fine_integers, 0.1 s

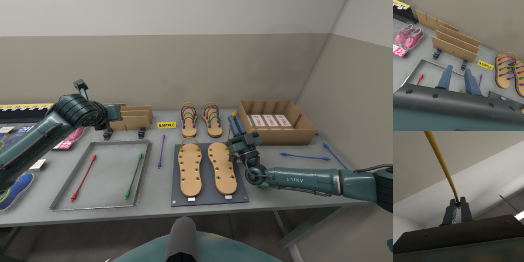R 558 -173 203, 82 25 51, -30 95 2, 11. L 582 268 213, 76 12 -63, 17 -98 2, 30. Base. Camera 113 -6 540, 75 -5 -66, -7 -100 0
55838,-17276,20254,-1427,10342,2914,1121,58168,26849,21348,-27738,-2535,-13175,2962,0,0,0

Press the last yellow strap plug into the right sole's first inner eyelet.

55735,-17266,20258,-1460,10366,2791,0,58165,26851,21341,-27739,-2535,-13174,2962,-8,7,0
